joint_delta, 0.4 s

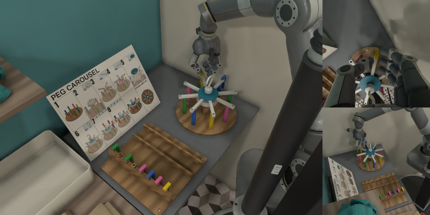R joints -37 27 0 93 -20 64 85, 544 357 153, 11 4 -99, 45 -89 2, 14, tips 0 -19 175, 30 18 178, 0 19 177, -30 18 177. Torso joints 679. Base. Camera -388 292 847, 68 20 -71, 24 -97 -4

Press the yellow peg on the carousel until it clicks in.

R567527583446444602070498t500500502i500498500m500499501r500499501 B500500500
